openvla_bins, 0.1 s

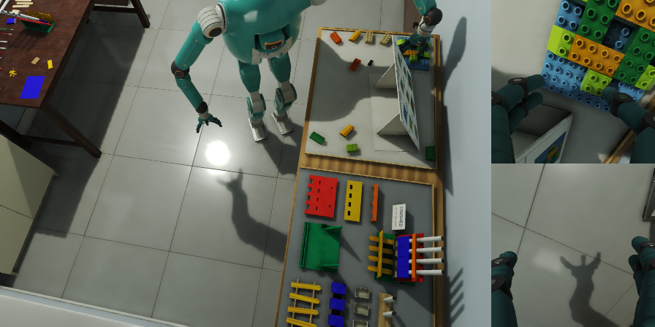R -228 -224 2285, 10 41 91, 95 -32 4, 126, tips 0 -75 146, 12 74 147, -12 74 147. L 785 -521 1747, 1 40 92, 100 -9 3, 67, tips 0 42 145, 12 -40 147, -12 -43 147. Base. Camera 2304, -10 -40 -91

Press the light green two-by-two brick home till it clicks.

128 128 128 128 128 128 255 128 128 128 128 128 128 128 128 128 126 129 130 127 127 129 131 128 128 128 128 128 128 128 128 128 128 128 128
